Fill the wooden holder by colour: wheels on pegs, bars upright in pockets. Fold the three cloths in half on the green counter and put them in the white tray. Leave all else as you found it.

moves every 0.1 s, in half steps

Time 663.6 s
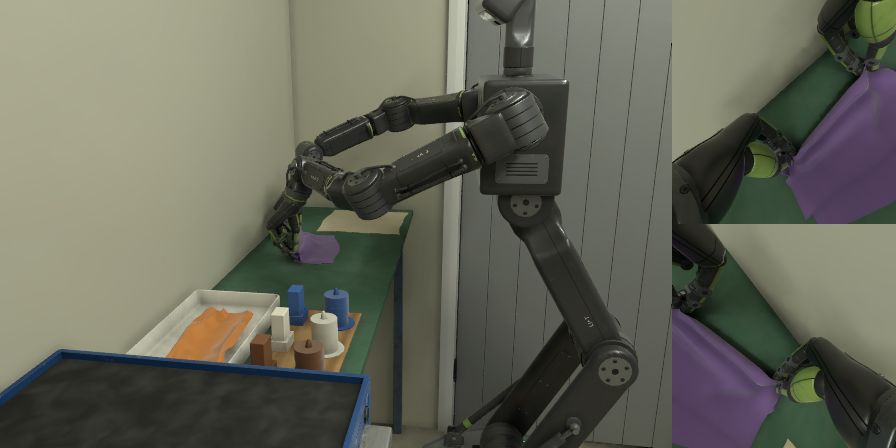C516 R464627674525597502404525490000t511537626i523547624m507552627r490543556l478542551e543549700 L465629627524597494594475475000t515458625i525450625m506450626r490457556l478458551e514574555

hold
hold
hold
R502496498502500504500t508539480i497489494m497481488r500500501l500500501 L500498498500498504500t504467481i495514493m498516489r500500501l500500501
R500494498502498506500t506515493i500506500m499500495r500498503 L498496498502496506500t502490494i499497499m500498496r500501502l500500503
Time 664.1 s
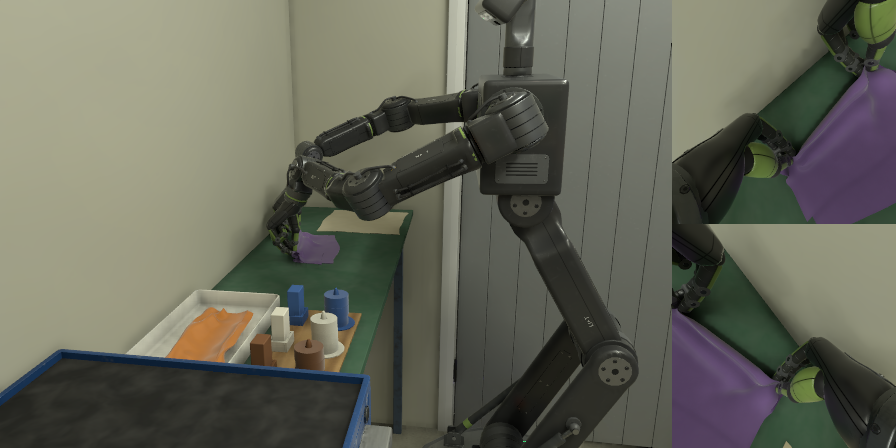C516 R463627674524597502403524490000t511537626i523547624m507552627r490543556l478542551e543549700 L465629627523597494594476475000t515458625i524450625m506450626r490457556l478458551e514574555

R500492498499498508500t504486499i502526502m500520499r500499505l500499504e502494504 L498494498501496508500t500519500i502477501m500480500r500501505l500501505e496494496
R502492498499500508500t504475499i501528502m499524499r500498505l501498505 L498494498501498508500t500530500i501472501m500475500r500502505l501502505
R502494498499500508500t503469500i500524500m499523499r500499504 L498494500501498508500t499535501i499477499m500476500r500501504l501502504
R502496498499500508500t500482500i499514499m499515499r500500502 L498494500502498506500t500519500i499486499m500484500
R502496498499500508500t500494500m500507500r500500502l500500502 L496494498502496506500t500506500i500495499m500492500r500500502l500500502
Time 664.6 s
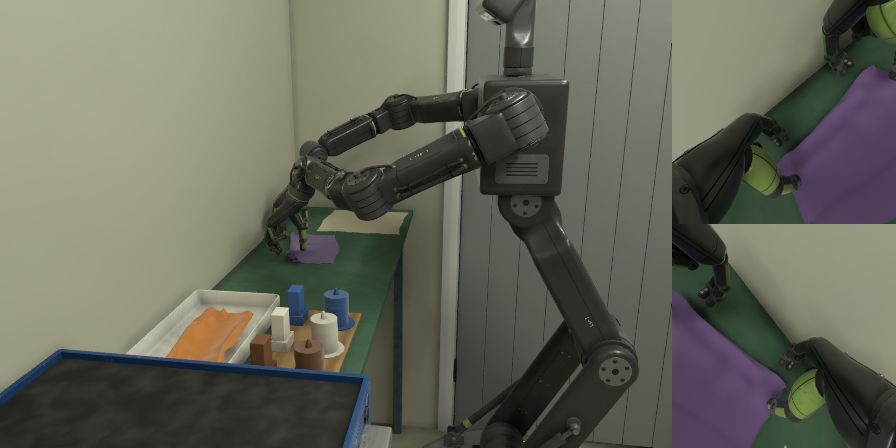C516 R462626674516599502402516489053t515512624i523580625m506580625r490541563l479540556e545548702 L464628628516599496596484477054t515489624i524419625m506420625r490459562l478460557e513574554

R502494500500500506500i500503500r500500502 L496494498502496506500r500500502l500500502
R502494498500500504500r500500502l500500502 L500496498502498506500r500500502
Rr500500502 Lr500500502
hold
Lr500501501l501501501
Rl501499501 Lr500501501
hold
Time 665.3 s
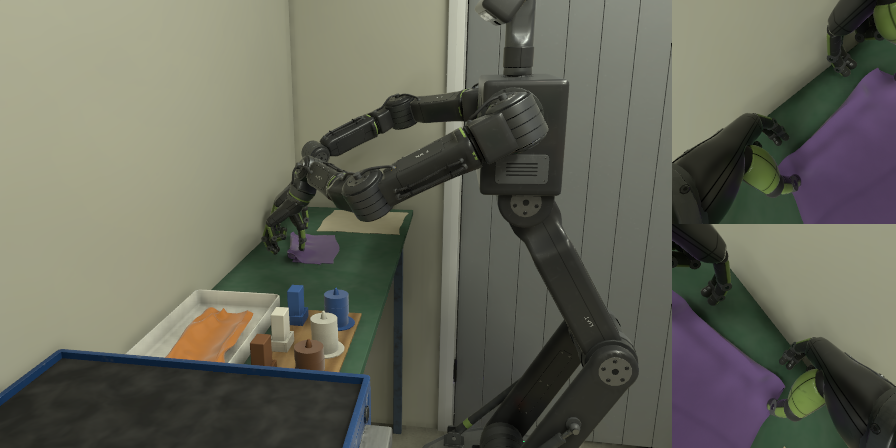C516 R462626675514599502402514489054t515512624i523582625m506582625r490541565l479539559e546548704 L463628628513599497597487479055t515488624i524419625m506418625r490460566l479461560e513574553

hold
R496502498500500506500 L496500496502502504500
R490506495499500510500 L490502495503502508500
R492508495499500512500 L488506495503502510500
R494508496499500512500 L492510495503502512500
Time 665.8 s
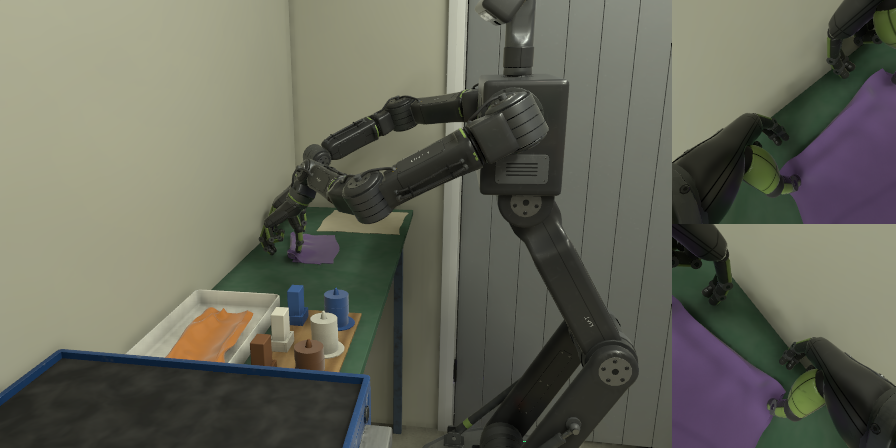C516 R460627674507600501401507489054t515512624i523582625m506582625r490541566l479539560e547549704 L461629627507600498597493477055t515488624i524419625m506418625r490460566l479461560e514575552

R498512498499502512500 L496512496503502512500
R502512498499500512500 L498512498503502512500
R504508498499500508500
L502502496502500502500
hold
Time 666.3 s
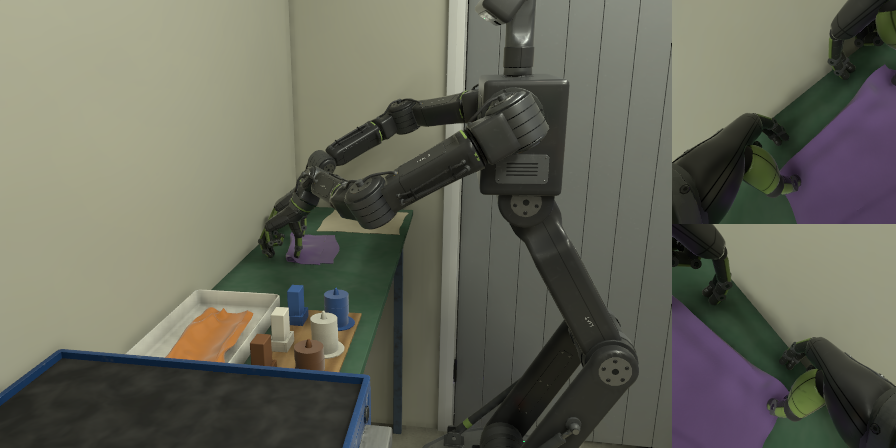C516 R460630675500600500401500489054t515512624i523582625m506582625r490541566l479539560e548552705 L460631627500600500597500476055t515488624i524419625m506418625r490460566l479461560e515578550

hold
L500498498
hold
R502496496
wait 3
R502498498 L502500498
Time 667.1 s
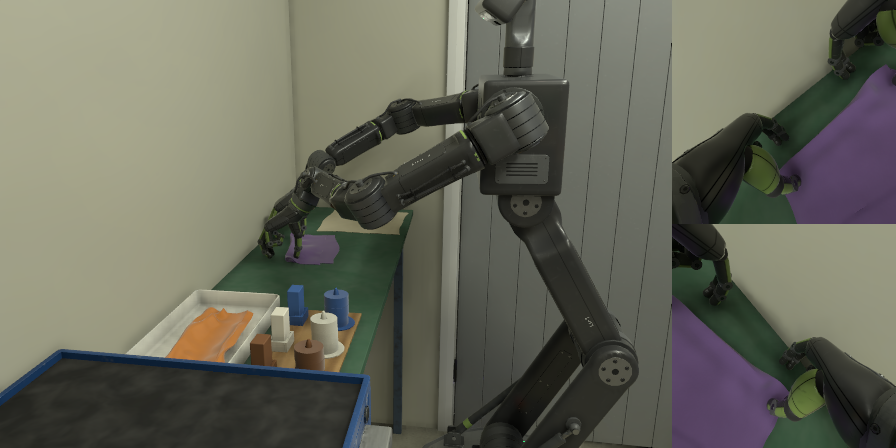C516 R460630674500600500401500489054t515512624i523582625m506582625r490541566l479539560e548552705 L460631627500600500597500476055t515488624i524419625m506418625r490460566l479461560e515578550

R502500498
L502502498
R502500496 L502502496
R502500496 L502502496
R502500498
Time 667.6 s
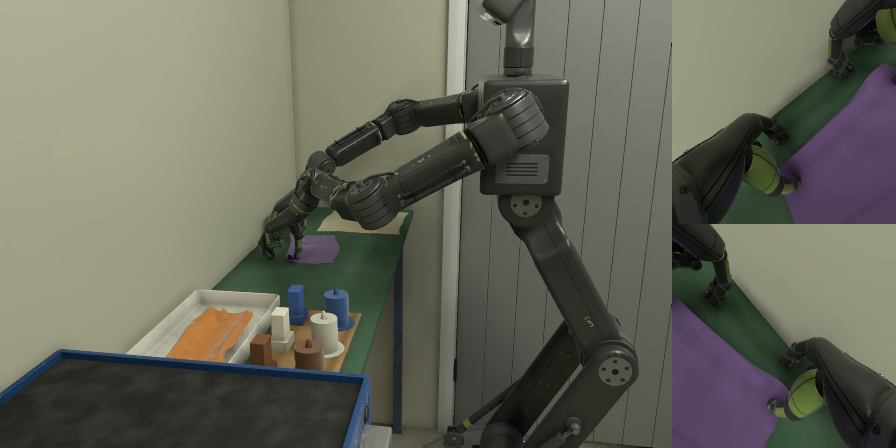C516 R460630674500600500401500489054t515512624i523582625m506582625r490541566l479539560e548552705 L460632627500600500597500476055t515488624i524419625m506418625r490460566l479461560e515578550

R502500498 L502502498t500499500
R506502496 L504502498
R510502497 L510500499
R512500499 L514502497
R512500499t501499500 L516502497
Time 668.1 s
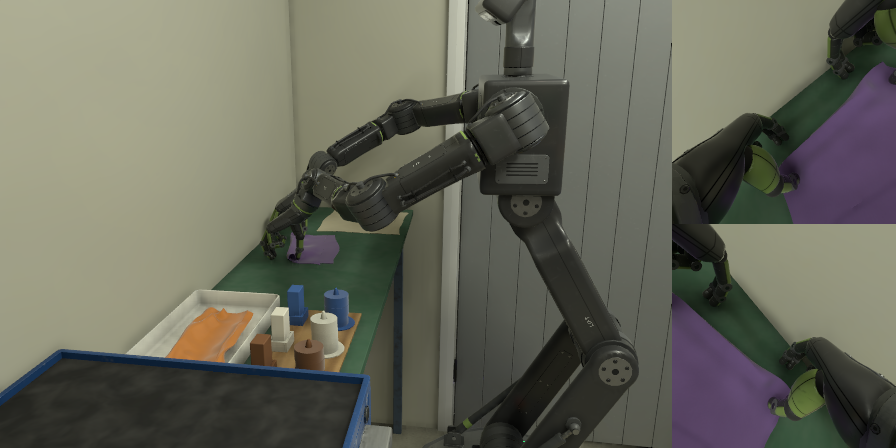C516 R461631674500600500401501489052t515514624i523582625m506582625r490541566l479539560e549552705 L461632627500600500597500476052t515485624i524419625m506418625r490460566l479461560e515579549

R514502497t501498500 L518502497t501502500
R514502497 L518502499t501504500
R514500497t501497500 L518502499
R514500499t501496500 L518502497t501504501m500501500
R514502499 L518502497t501504501
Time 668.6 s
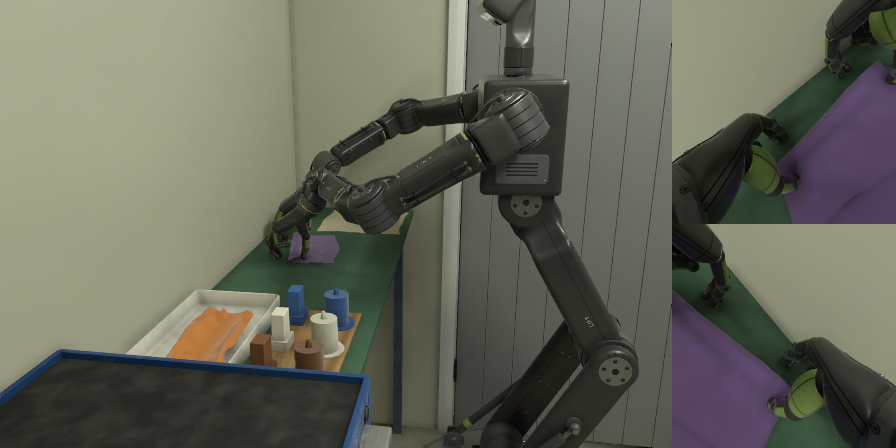C516 R464631674500600500401500489053t515513624i523582625m506582625r490541566l479539560e551552707 L465632627500600500597500476052t515486624i524419625m506418625r490460566l479461560e516580548

R514502497 L518502497
R514500497t500497500 L518502499t501505500
R514500499 L516502497t501505500
R510502499 L514502497
Rm500499500
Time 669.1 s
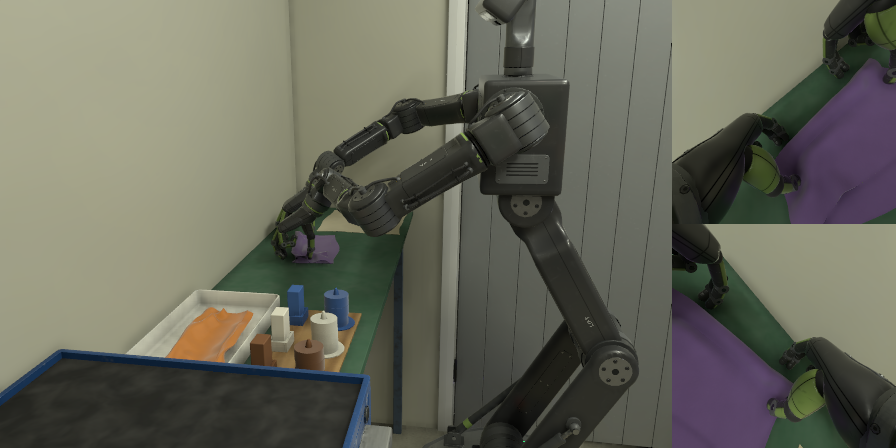C516 R466631674500600500401500489055t515512624i523582625m506582625r490541566l479539560e552552709 L468632628500600500597500476054t515488624i524419625m506419625r490460566l479461560e516581547

Rt500498501
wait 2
R506502498t500504500i500495500m500494500 L506502496t500496500i500505500m500505500
R510502499 L510502497
R512502499500500502500t500504500i500495500m500495500 L510502495t500495500i500505500m500505500
R512502499t500504500i500495500m500495500 L510502495t500496500i500505500m500505500
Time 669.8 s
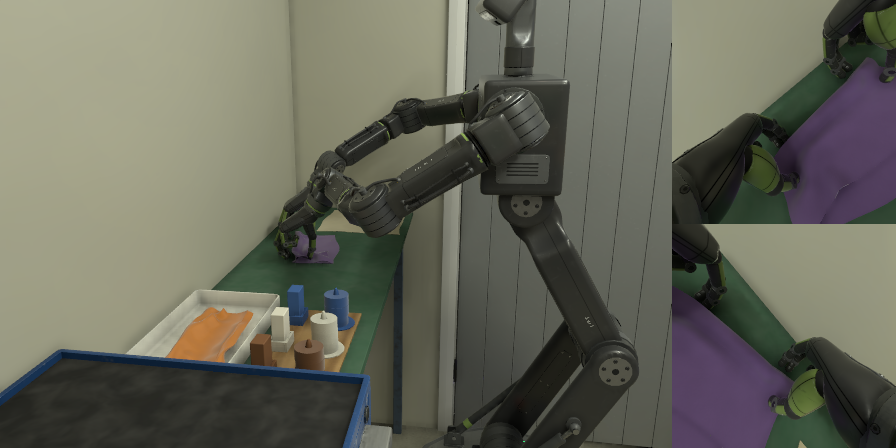C516 R467631674500600500401500489044t515517624i523577625m506576625r490541566l479539560e553552709 L470632627501600500597499476045t515483624i524423625m506424625r490460566l479461560e516581547

R510502499t500504500i500495500m500495500 L508502495t500496500i500505500m500505500
R510502499t500503500i500495500m500495500 L508502495t500497500i500505500m500505500
R510502499t500503500i500495500m500495500 L508502495t500497500i500504500m500505500
R508502499t500503500i500495500m500495500 L508502497t500497500i500504500m500505500
R508502499t500503500i500495500m500495500 L508502497t500497500i500504500m500505500
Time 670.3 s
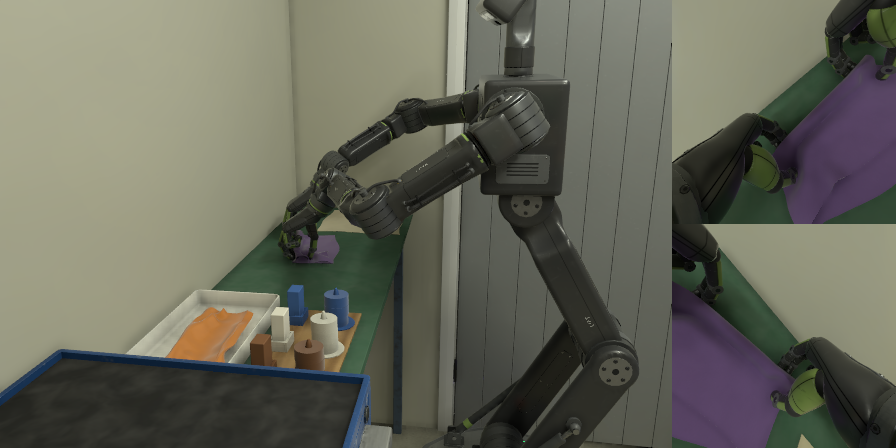C516 R469631674500600500401500489030t514524624i523569625m506568626r490541566l479539560e555552710 L471632627501600500597500476031t515477624i524430625m506431625r490460566l479461560e517582546

R510502501t501503500i500495500m500495500 L508502495t500497500i500504500m500505500
R510500501t501503501i500495500m500495500 L508502495t501497501i500504500m500505500
R510500501i500495500m500495500 L508504495t500498501i500504500m500505500
R508502499t500502501i500495500m500494500 L508504497t500498501i500505500m500505500
R508502499t500503500i500495500m500494500 L508504495t500497500i500505500m500505500
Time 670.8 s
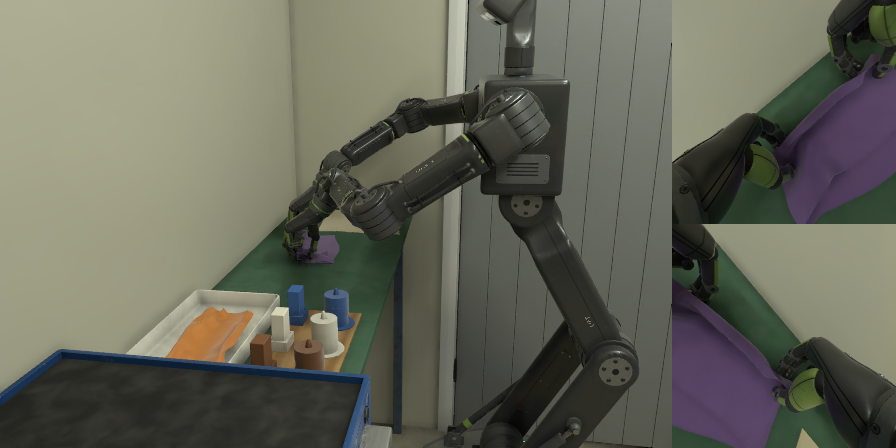C516 R471631674500600500401500489016t515531624i523562625m506561626r490541566l479539560e556552711 L473632627500600500597500476018t515470624i524436625m506439626r490460566l479461560e517582545

R510502499t500504500i500495500m500494499 L508502495t500497500i500505500m500505500
R510502499t500504500i500495500m500494499 L508502495t500497500i500505500m500506500
R510502499i500495500m500494500 L508504495t500497501i500505500m500506500
R510502499t500503501i500494500m500495500 L510504495t500497501i500505500m500506500
R508502501t500503501i500494500m500495500 Lt500496500i500506500m500506499
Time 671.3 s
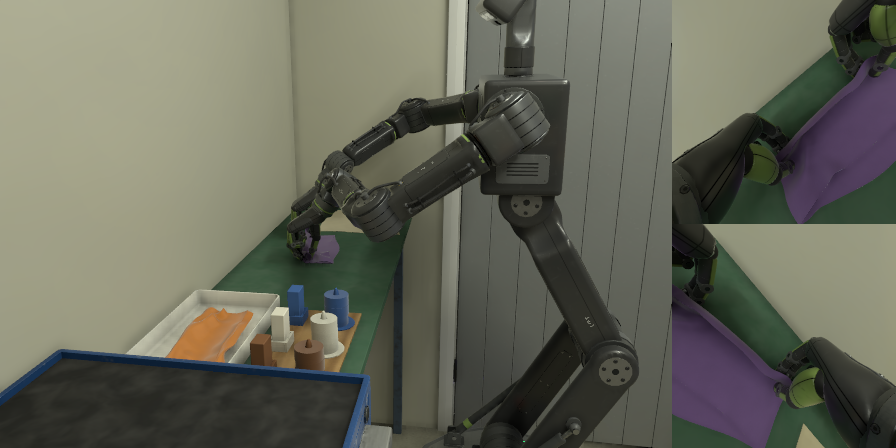C516 R472631674500600500401500489002t515537624i524556626m506553626r490541566l479539560e557552712 L474632626500600500597500475006t515465625i524443626m506445626r490460566l479461560e517583544

R506502500t500503500i500493499m500494499 L506504494t500495500i499506500m500507499
Rt500505500i500492498 Lt500494500i499507500m500502499
Rt500507500i499495499 Lt500499499i499507498
Rt502516494i497490496m499491495r500500499l500500499 Lt501489496i498508497m499509496l500500499
Rt504531486i494482493m497483490r500500497l500500497 L504504496t503474489i496514494m498517492r500500498l500500498
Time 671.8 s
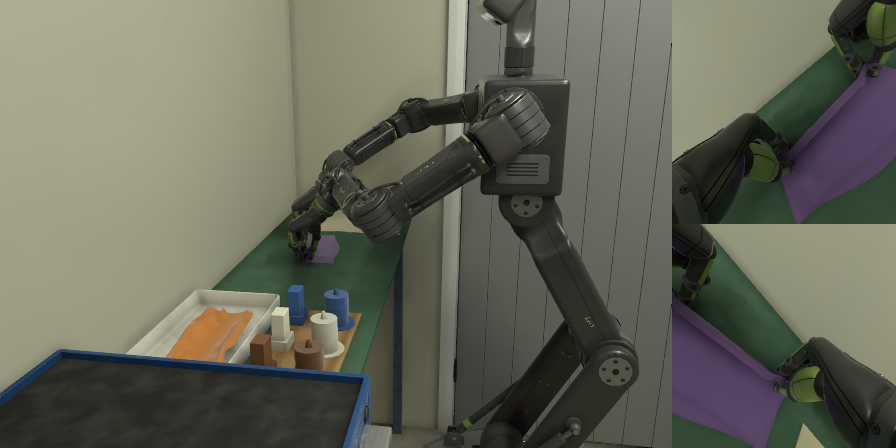C516 R473630674499600500401499489000t515538626i525552626m507552627r490541565l479539559e558552713 L475632626500600501597500476002t515465625i524450626m507447626r490460566l479461560e517583544

Rt506542476i492476489m496476485 Lt505460481i494518491m497522488r500500497l501500497
Rm496478486r500500497l501500497 Lt505458478i494519490m497521487
Rr500500497l501501497 Lr500500497l501499497
Lr500500497
Rt506541477r500500497l500500498 Ll500500497
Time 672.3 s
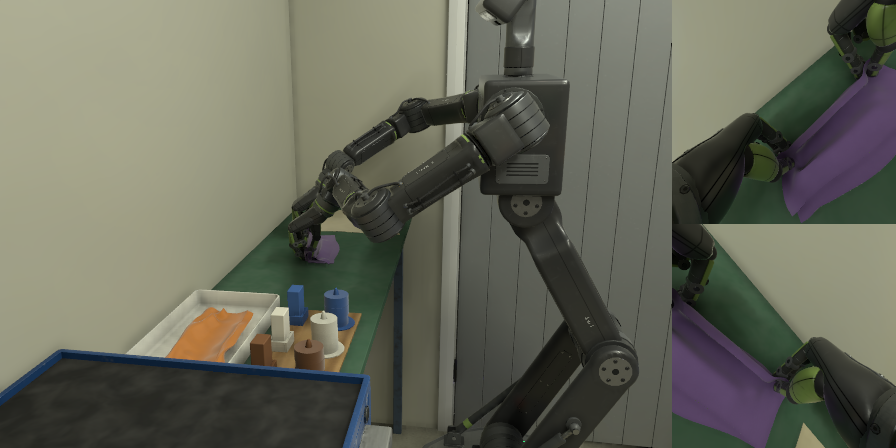C516 R473630674499600500401499489000t515538625i524551626m507551627r490541561l479540555e558552713 L475632626500600500597500475000t516462625i524449626m507449626r490460562l479461556e517583544

R506498500r500500497l500500498 L502496496r500500497l500500498
R506488500l500500498 L502486496l500500498
R504472500r500501498l500501498 L502470496r500499497l500499498
R502456498 L502454494
R502440496r500501498l500501499 L500442494
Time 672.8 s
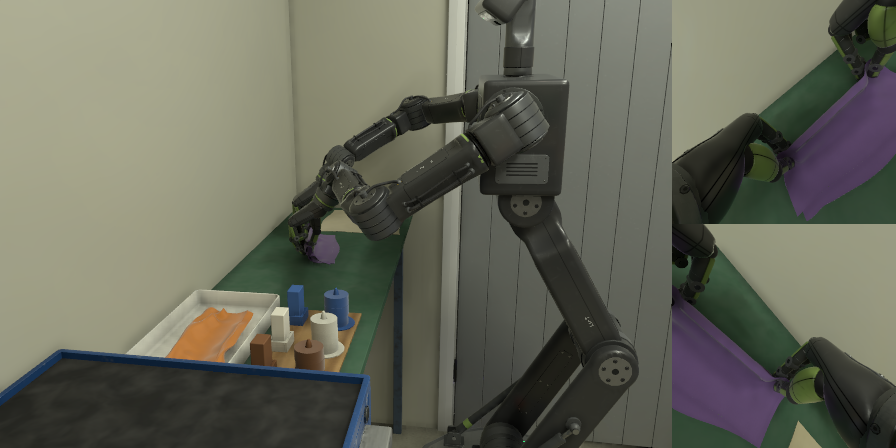C516 R473626674500600500401500489000t515538625i524550626m507551627r490541557l479540552e559550714 L475627626501600500597500476000t516462625i524449626m507449627r490459558l479460552e516581544

R504430494r499501499l500501499 L500432494r499499499l500499499
R503424492500502500500 L501426492500502500500
R505422490500504500500r499501499e502462504 L499424490500506500500e480464494
R505424484502506498500r500501499 L497426484500506500500r500499499l500499499e479460488
R508428477502506498500 L496428476500504500500
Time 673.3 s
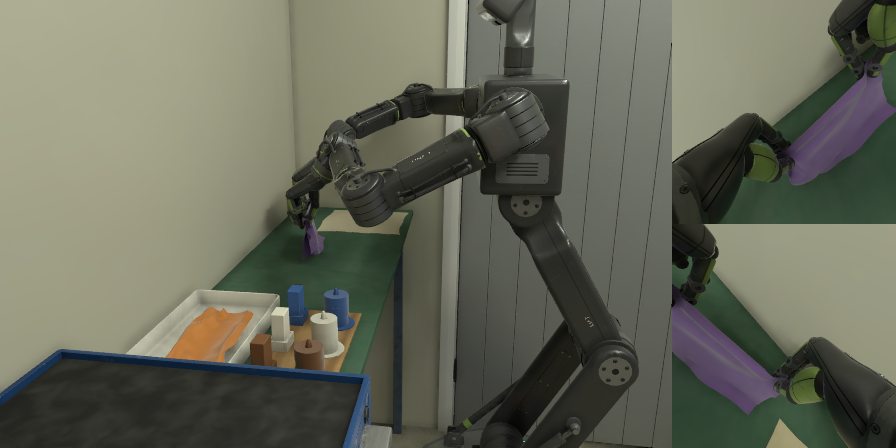C516 R474607672500600500400500492000t515538625i524550626m507550627r490542556l478541551e560541716 L474608624500600500596500473000t516462625i524450626m507449627r490458557l478459551e512573542

R509440461500504500500 L493440461500504500500r500499499
R506456444500504500500r500501500 L490458445500506500500
R503472432500504500500 L485474433500506500500
R500484426500506500500 L484482426500504500500r500499500
R496490425 L486488425500504500500
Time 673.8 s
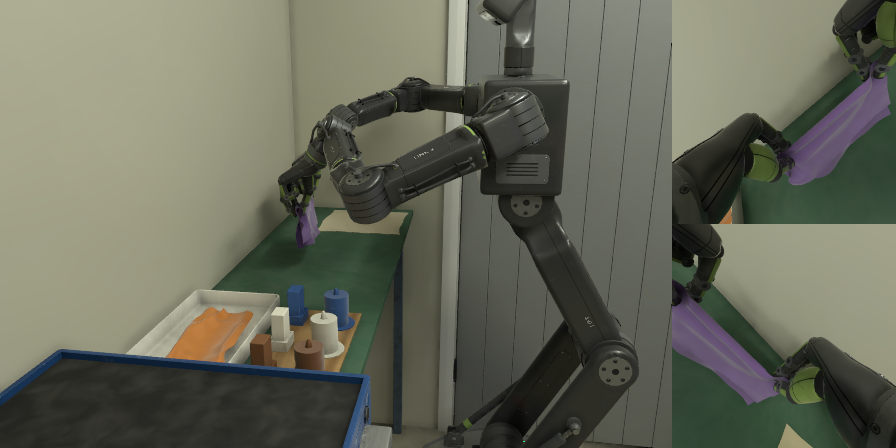C516 R475597660500600500400500496000t515538625i524550626m507550627r490543556l478541551e554537711 L471598612500600500595500469000t516462625i524450626m507449627r490457556l478458551e511569529

R496494425502504500500e451492458 L486492427498506500500
R498494428502506500500 L486494427
R498494426500506500500 L486496427500504500500
R496496427500504500500 L486498427500506502500e519488435
R496498427500504500500 L486498429
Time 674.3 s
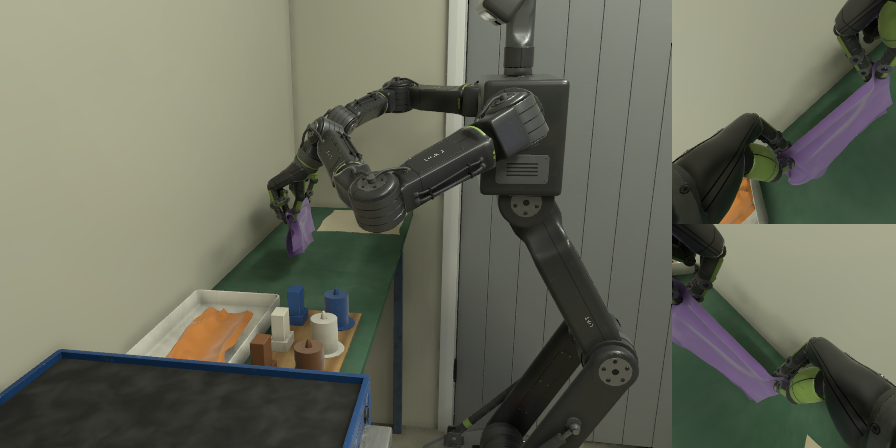C516 R473596638500600501400500501000t515538625i524550626m507550626r490543556l478541551e542536700 L467597591500600499594500465000t516462625i524450626m507449627r490457556l478458551e516568512

R495500431500504500500 L487496433500504500500
R497500440e466500451 L489498441
R498500454e475498462 L492498453
R499498468 L495498465
R501500482 L498498480
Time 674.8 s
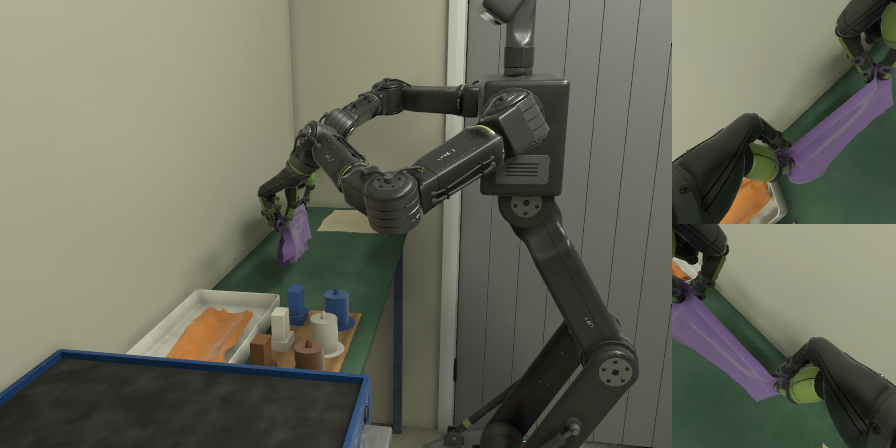C516 R472596623500600501400500503000t515538625i524550626m507550626r490543556l478541551e535537689 L464597576500600500593500463000t516462625i524450626m507449627r490457556l478458551e521565500

R502498494
hold
R502498502
hold
hold
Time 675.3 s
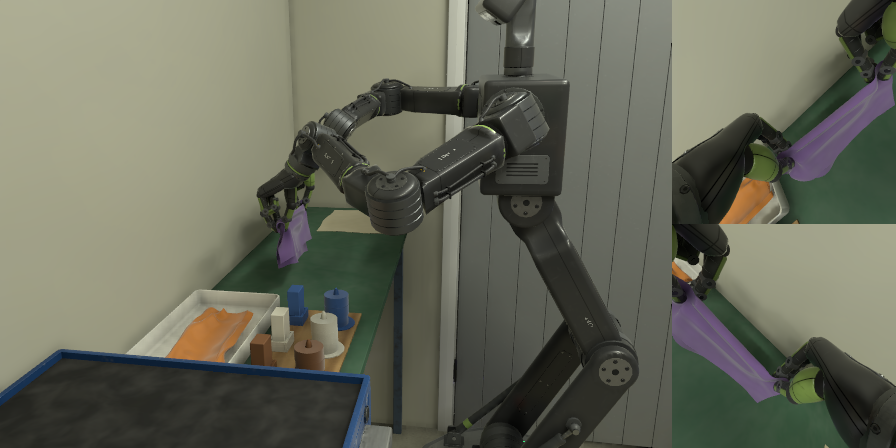C516 R472596622500600501400500503000t515538625i524550626m507550626r490543556l478541551e534537688 L464597575500600500593500463000t516462625i524450626m507449627r490457556l478458551e521565499

hold
hold
hold
hold
hold
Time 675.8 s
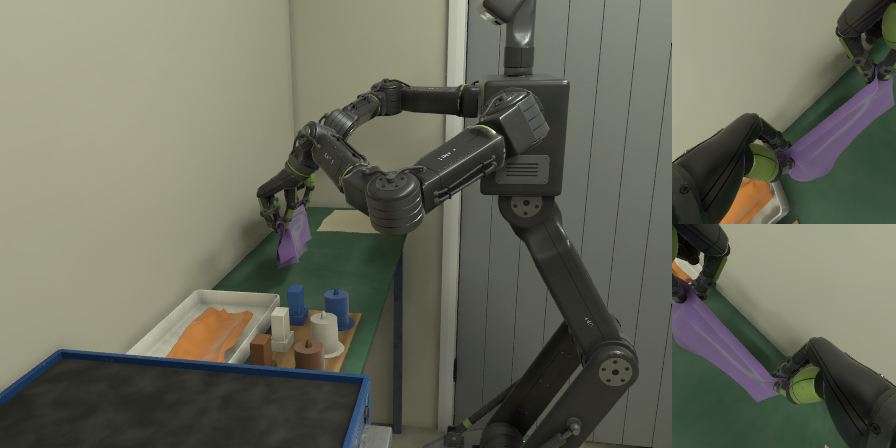C516 R472596622500600501400500503000t515538625i524550626m507550626r490543556l478541551e534537688 L464597575500600500593500463000t516462625i524450626m507449627r490457556l478458551e521565499

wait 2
B500502500
B500508500
B500516500
B501525500
B501534500
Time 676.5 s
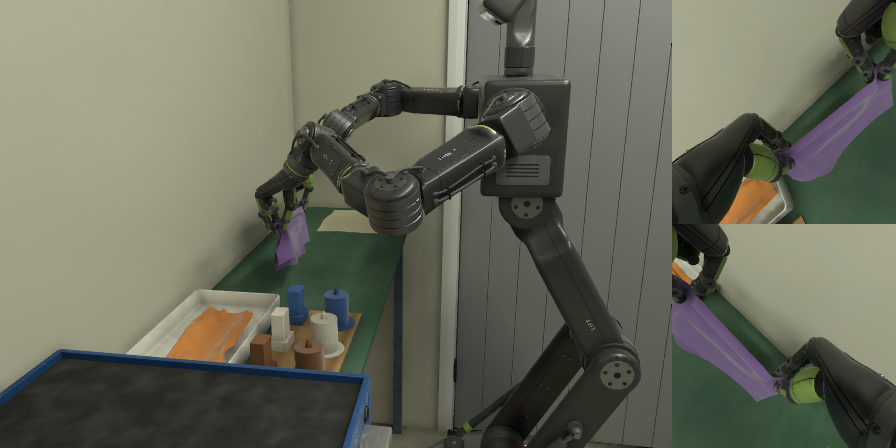C516 R471596617500600500400500503000t515538625i524550626m507550626r490543556l478541551e533537682 L463597570500600499593499463000t516462625i524450626m507449627r490457556l478458551e520565493

B501541500
B501547500
B501552499
B501556499
B501559500
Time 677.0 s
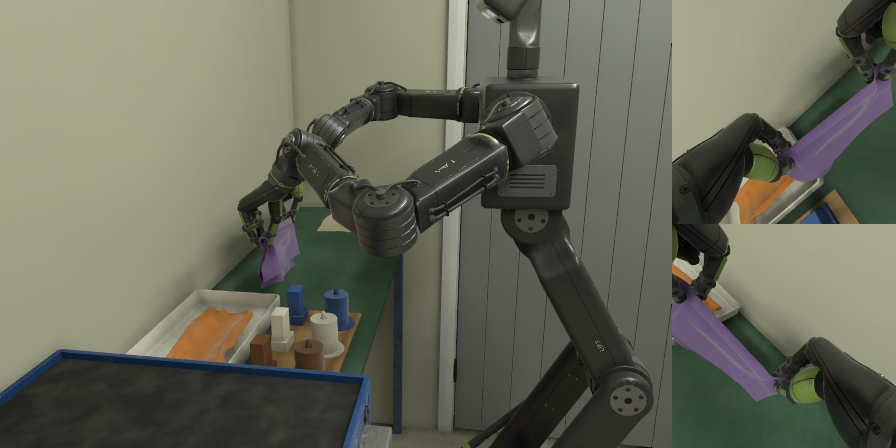C516 R466596594500600500400500503000t515538625i524550626m507550626r490543556l478541551e528537657 L458597547500600499593499463000t516462625i524450626m507449627r490457556l478458551e515565468

B501561500
B501562500
B501562499
B501559500
B501556500
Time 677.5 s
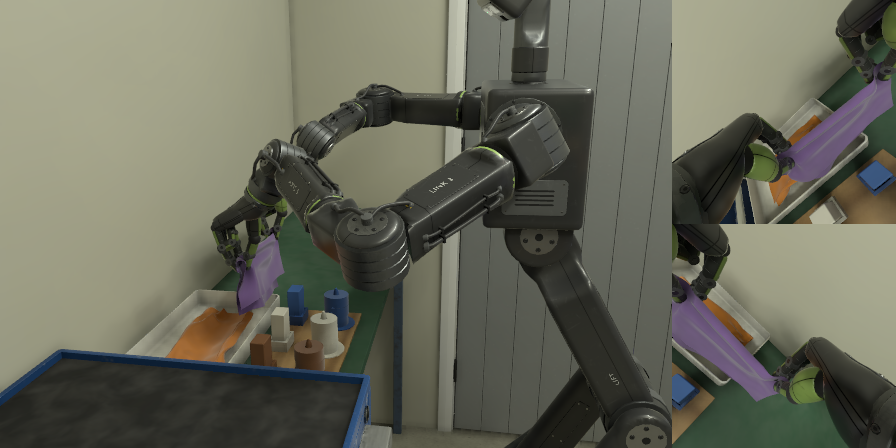C516 R459596558500600501400500503000t515538625i524550626m507550626r490543556l478541551e521537625 L450597512500600500593500463000t516462625i524450626m507449627r490457556l478458551e508565436

B501551500
B501545499
B501539499
B501533500
B500525500
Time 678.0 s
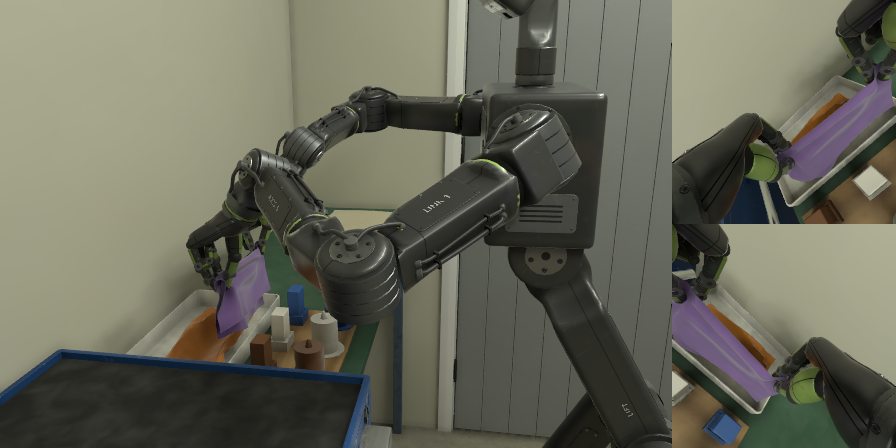C516 R454596536500600501400500503000t515538625i524550626m507550626r490543556l478541551e517537602 L445597489500600500593500463000t516462625i524450626m507449627r490457556l478458551e503565414

B500516500
hold
hold
hold
hold
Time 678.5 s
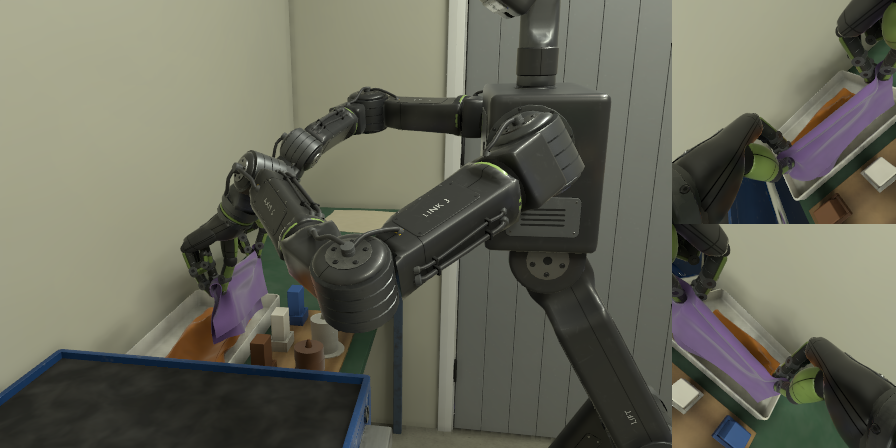C516 R453596533500600500400500503000t515538625i524550626m507550626r490543556l478541551e516537598 L445597486500600499593500463000t516462625i524450626m507449627r490457556l478458551e502565410

hold
hold
hold
hold
hold
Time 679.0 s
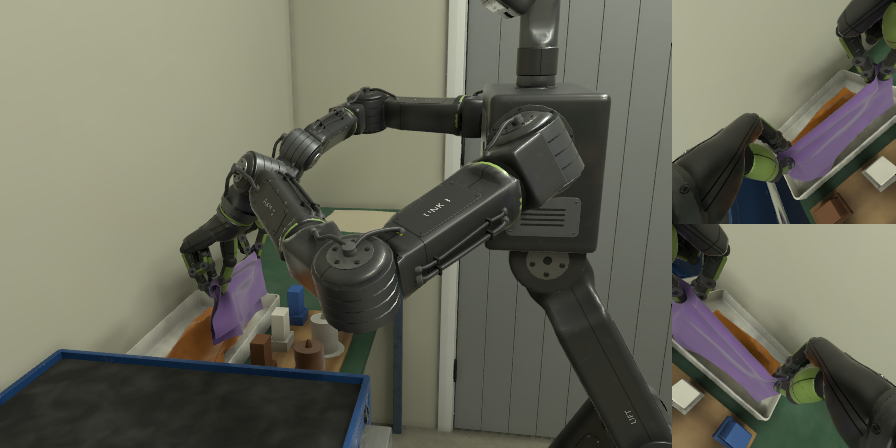C516 R453596532500600501400500503000t515538625i524550626m507550626r490543556l478541551e516537598 L445597485500600500593500463000t516462625i524450626m507449627r490457556l478458551e502565410

hold
hold
hold
R500498500 L500498500
R496498502 L496498502
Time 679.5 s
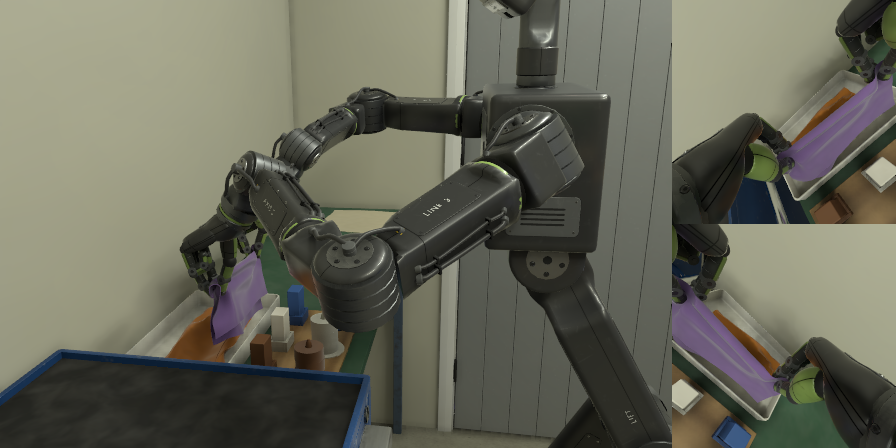C516 R453596532500600501400500503000t515538625i524550626m507550626r490543556l478541551e516537598 L444598486500600500593499463000t516462625i524450626m507449627r490457556l478458551e502565410

R492502501 L492502503
R490508503 L488506505
R488514503 L488514505
R488518503 L488518505
R492522501 L490522503
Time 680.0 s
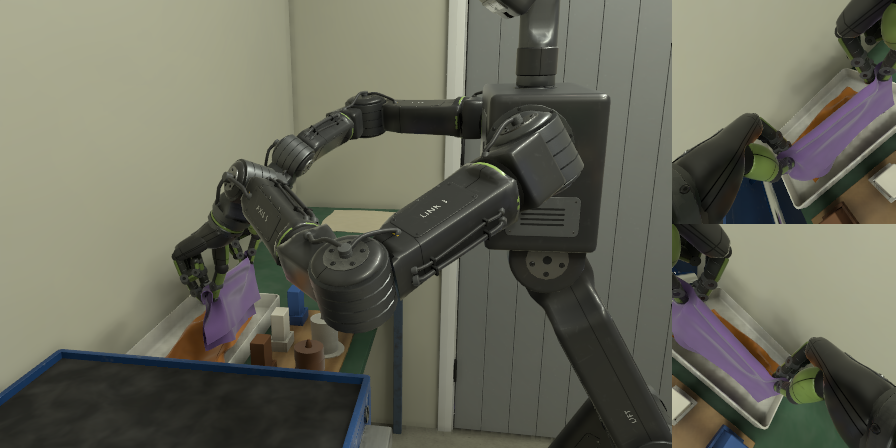C516 R449600533500600501400500503000t515538625i524550626m507550626r490543556l478541551e515539596 L440601486500600499593499463000t516462625i524450626m507449627r490457556l478458551e501566412

R496524502 L494522504
R500524500 L498522502
R500524500 L500524502
R502524500 L500524502
R502524502 L502526502
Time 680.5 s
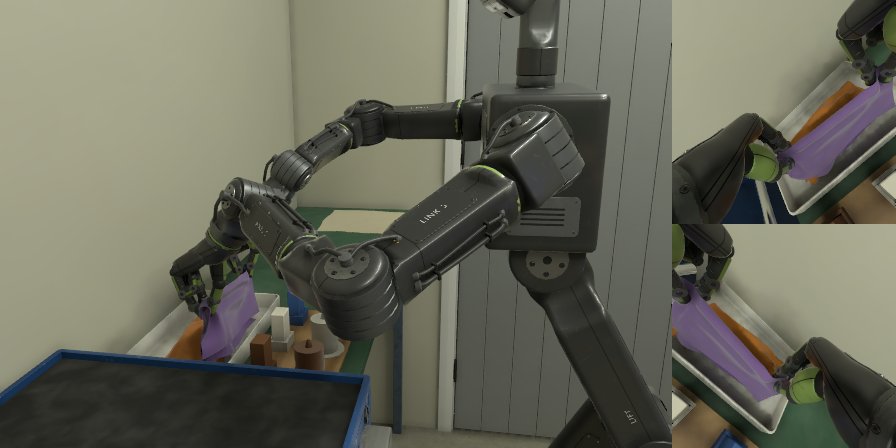C516 R448607532500600501400500503000t515538625i524550626m507550626r490543556l478541551e514543595 L439608487500600499593499463000t516462625i524450626m507449627r490457556l478458551e502569412

R498522502500500498500 L498524502500500498500
R492522503498500496500 L494522504498498496500
R486518503498500494500 L488520505498498496500
R481514507e493502485 L484516505498500496500
R480510504500498496500 L480512504498500496500
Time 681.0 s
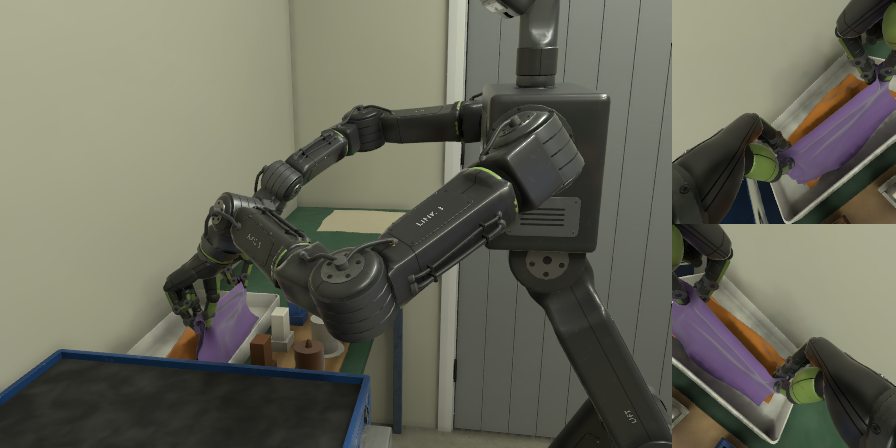C516 R444613533504600500400504503000t515538625i524550626m507550626r490543556l478541551e513546593 L436614487504600498593495464000t516462625i524450626m507449627r490457556l478458551e502571415

R480508504500498496500 L479508506498500496500
R482510505498500496500 L479510506498500496500
R481514507498500496500 L479512506498500496500
R483516507498500494500 L481516507498498496500
R484516505 L483516507498500496500
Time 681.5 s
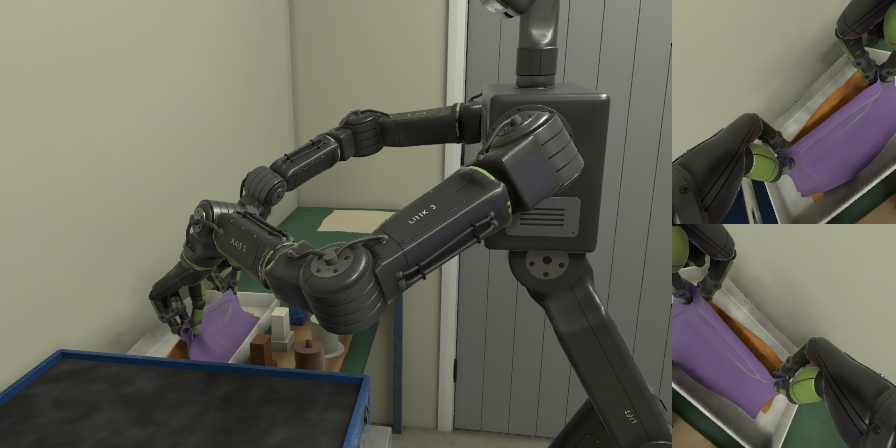C516 R439616534510600499400510502000t515539625i524550626m507550626r490543556l478541551e512548589 L430619488509600497593491464000t516462625i524450626m507449627r490457556l478458551e499572421

R484516505500498496500 L486518505498500496500
R486518503500498496500 L486518505498500496500
R488516503500500496500 L488516503
R492514501500500496500 L490512503498500498500
R494510504 L494510504
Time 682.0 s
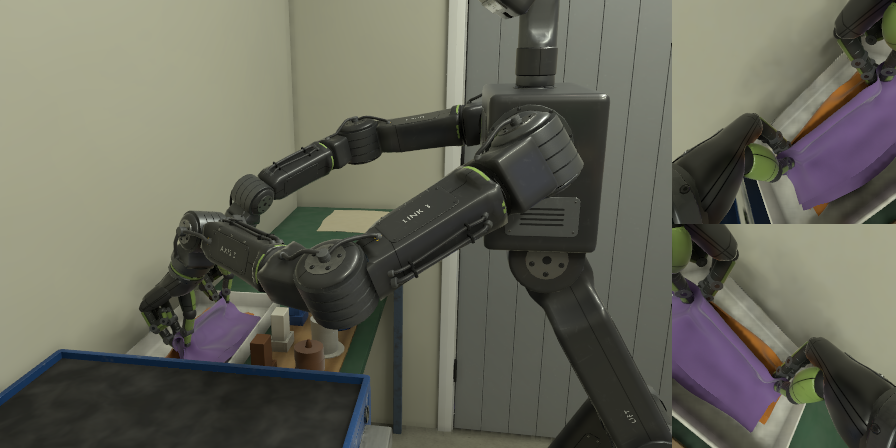C516 R435621535513599500401513502000t515539625i524550626m507550626r490543556l478541551e510551584 L426623489512599495593487464000t516462625i524450626m507449627r490457556l478458551e497572426

R498506504 L496506504498500498500
R500502502498500500500
hold
R504498500500500500500
hold
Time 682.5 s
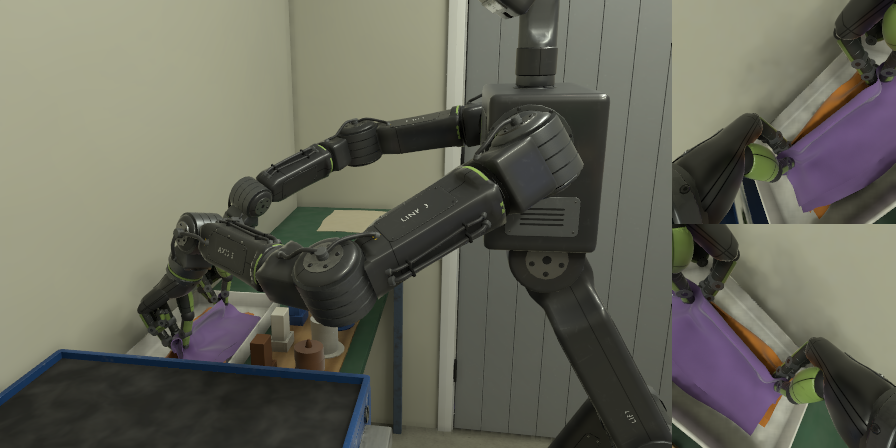C516 R434622535514599499401514501000t515539625i524550626m507550626r490543556l478541551e510552583 L426624489513599495592486464000t516462625i524450626m507449627r490457556l478458551e496572428

hold
hold
R502496504
L504498502
R504498504
hold
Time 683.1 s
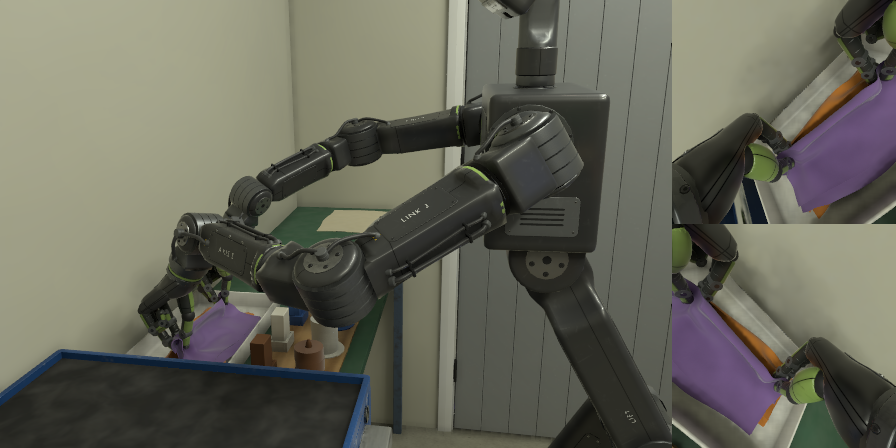C516 R435622535514599500401514501000t515539625i524550626m507550626r490543556l478541551e510552583 L426624489513599495592486465000t516462625i524450626m507449627r490457556l478458551e496572428

L502496502
hold
R502496502t505537480i494482491m497481488 Lt504464481i495517492m498518488l500500501
R500496502500500502500t502517492i498498498m499498495r500498503l501499502 L500496500502498502500t502484492i498500498m499502495r500502503l501501503
R500494502500500504500t501489499i501519502m500519499r500498507l501498506 L500494502502498504500t500511499i501479501m500483499r500502507l501502507
R500494502500500506500t500476500i500524501m500525500r500498508l500498505 L498494500502500506500t500523500i501475500m500478500r500502508l500502504
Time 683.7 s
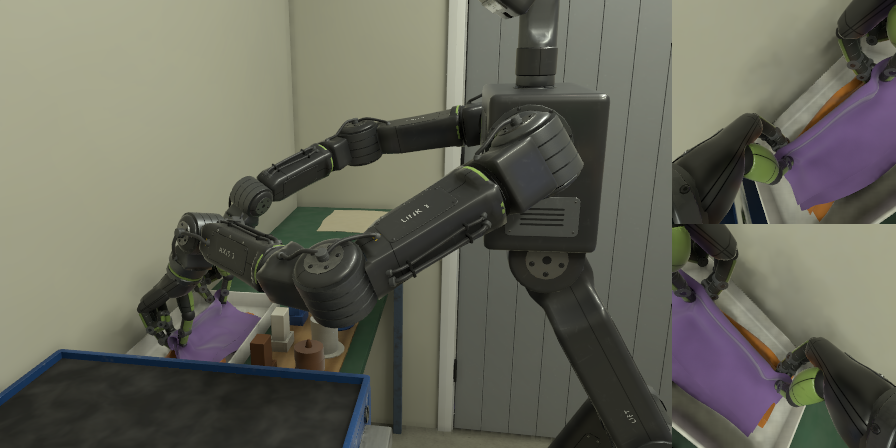C516 R434622536512599499401512501006t515538623i524559627m507559625r490541561l479540555e511552583 L425624490511599496593488465008t516463623i524439626m506441625r490459561l479460555e496573428

R500494502t500471501i500526499m500524500r500499506l500499503 L498492502t499528501i500478499m500476500r500501506l500501502
R500496502502500504500t500482500i499515498r500499503l500500502 L498494502502500504500t499518501i500487499r500501503l500500502
R500496502502500506500t500494500i499506499r500500502 L498494502504500504500t500506500i500495499r500500502
R500494502500500506500m500501500 L500494500504500504500m500499500
R500494502t500501500i500499500r500500501l500500502 L500492502502500504500t500499500r500500501l500500502
